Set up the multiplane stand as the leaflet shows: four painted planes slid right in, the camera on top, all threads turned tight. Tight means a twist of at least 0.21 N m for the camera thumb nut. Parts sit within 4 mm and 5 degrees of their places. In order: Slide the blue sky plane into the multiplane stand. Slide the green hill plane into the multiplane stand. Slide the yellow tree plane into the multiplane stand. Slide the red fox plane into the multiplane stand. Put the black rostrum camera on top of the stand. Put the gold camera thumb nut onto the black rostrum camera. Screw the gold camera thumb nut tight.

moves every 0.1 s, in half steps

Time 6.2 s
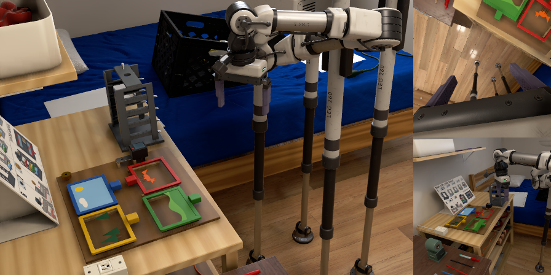C531 R517656546500600499410500544110e604614564

hold
B500501500
B499504500
B498508501
B498513501
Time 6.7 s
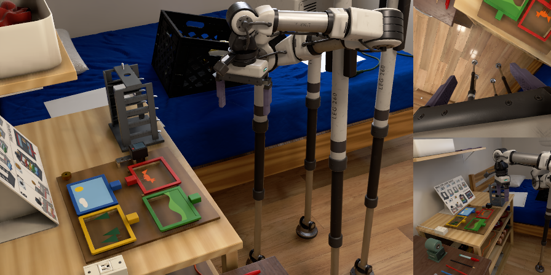C531 R518656545500600499410501544110e606614564

B497517501
B497521501
B496524501
B495527502
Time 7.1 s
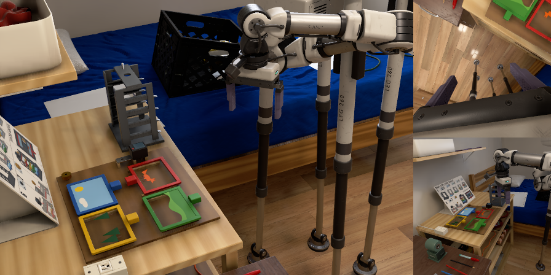C531 R525656539500600499410500544110e612614558

B494531502
B494534502
B494537502
B493539502
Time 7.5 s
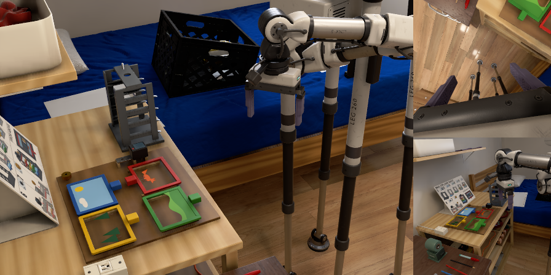C531 R536656529500600499410500543110e624614549

B492541502
B492542503
B492544503
B492545503
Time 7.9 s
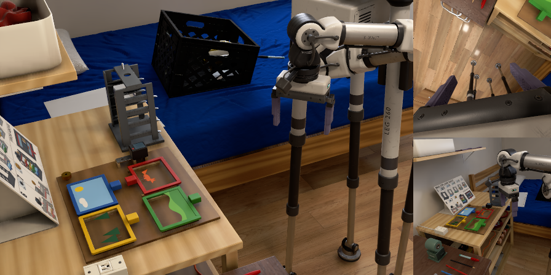C531 R551656517500600499410500543110e639614538

B492546503
B492546503
B492546502
B492545502
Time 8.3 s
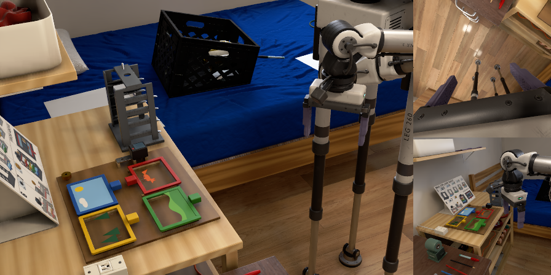C531 R567656504500600499409500542110e655614526

B492544503
B492542503
B493540503
B493539502
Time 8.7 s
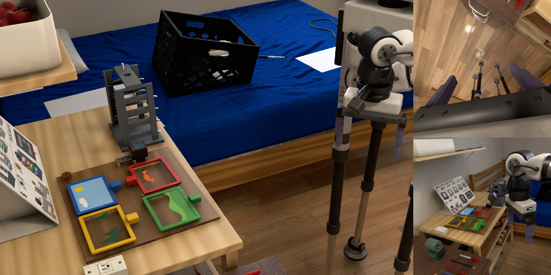C531 R583656493500600499409500541110e670614515

B494537502
B494534502
B495530502
B495527502
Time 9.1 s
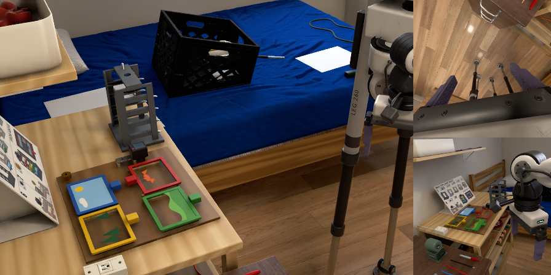C531 R595656483500600499409500541110e682615506

B496523501
B496520501
B497516501
B498512501
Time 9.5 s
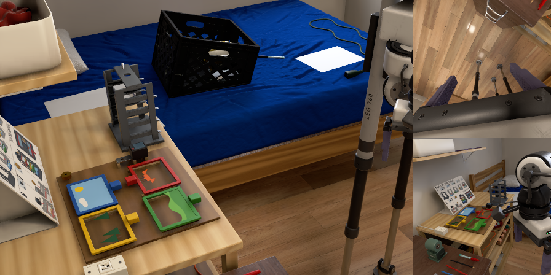C531 R602656477500600499409500540110e689615500

B499508501
hold
hold
hold
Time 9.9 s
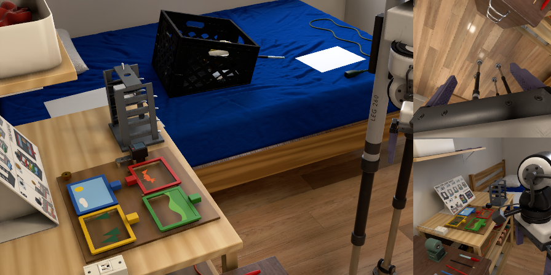C531 R604656476500600499408500540110e691615499

R480506507497502501460
R458514514495506502460
R431522525492510503460
R412526533492512505460e440498438
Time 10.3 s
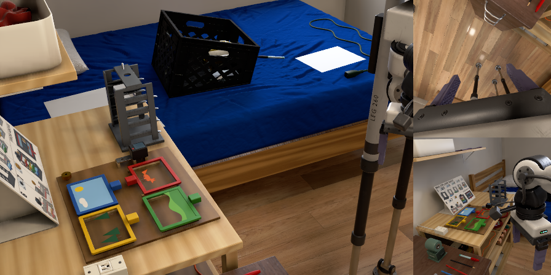C531 R596659479498600496410501544089e686613495

R400530539490512505460e423508421
R395532539489512506473e412504423
R394532541489514506500e399510423
R394530541488514508500e392512429
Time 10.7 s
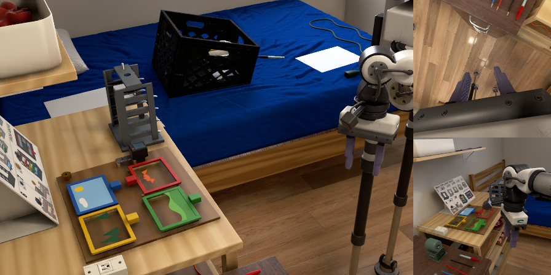C531 R575665487494599488415501552047e668614478

R394532541490514509500e380526433
R394532541490514509500e376516448
R394530543490512509500e376498465
R394530543488512508500e375508469
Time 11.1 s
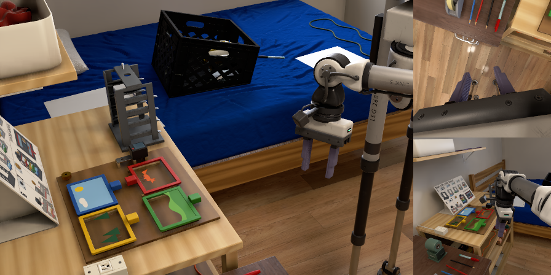C531 R553672497487598482420500560047e642616467

R394530541490514509500e370526476
R394530543490514509500e375522486
R394530543490512509500
R394528543490512509500
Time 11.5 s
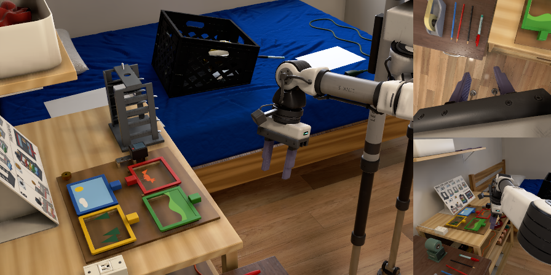C531 R530678506480595477426501567047e615619465

R394528543489514511500
R394530543489514511500
R394530543491512512500
R395530543492512510500
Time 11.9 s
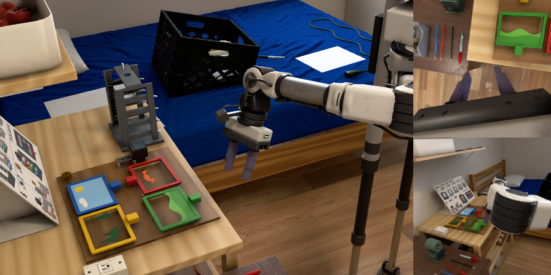C531 R508684515471592473433501574047e591620470

R394528543491512512500
R394528543491512512500
R394528543491512512500
R395528545491514512500
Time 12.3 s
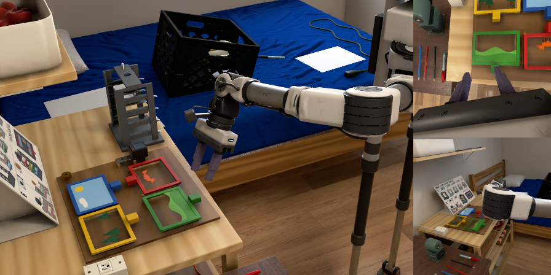C531 R486690525462587470439501580047e572624479

R393528545493514512500
R394528543493512512500
R395528543493512512500
R395528545493512512500
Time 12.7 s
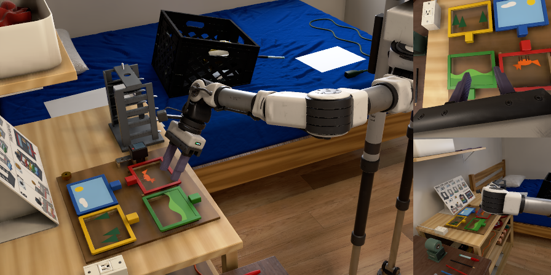C531 R464695535452582470447500585047e557631491

R393528545493512512500
R395528543493512512500
R401526541494512510500
R411524537494510510500
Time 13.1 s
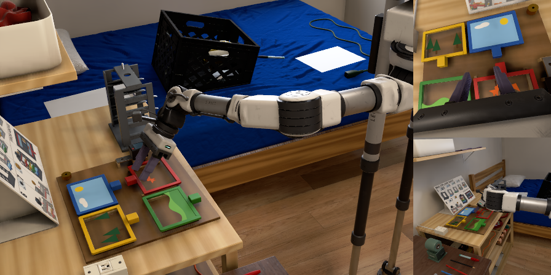C531 R442701546443577471455500589047e545639507

R432516527495508509500
R455510517497506507500
R477506504
hold
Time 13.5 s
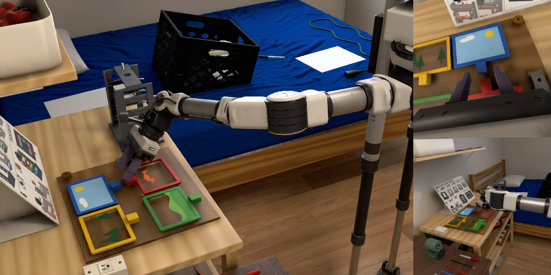C531 R432703551438574472459500591047e540643515

hold
hold
hold
hold
R499498497
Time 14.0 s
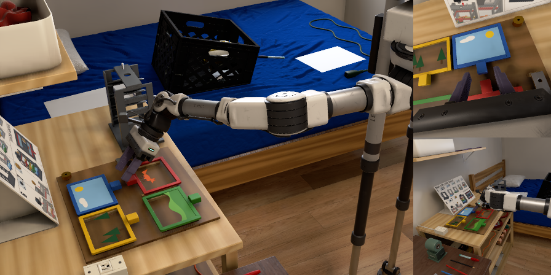C531 R432703550438573472459500591047e540643515

hold
hold
hold
R486506492
R473514486499500502500
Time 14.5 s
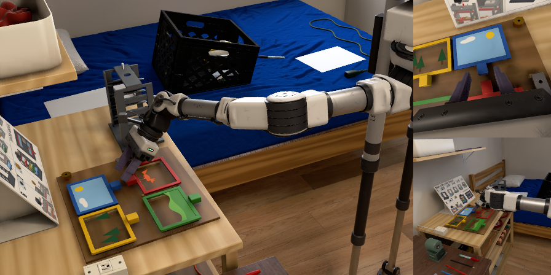C531 R431703549438573472459500591047e540644515

R475526486
R484534492501500503500
R489532496
R493528497499502502500
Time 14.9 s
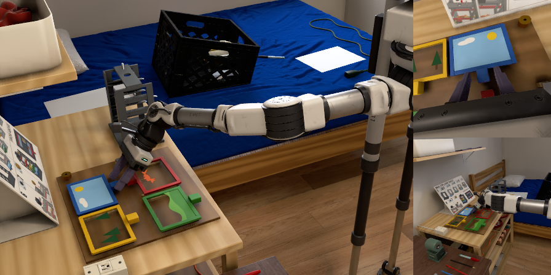C531 R426709547437573472459499591047e539648518

R496516499
R500506500
hold
R500500500500500500460
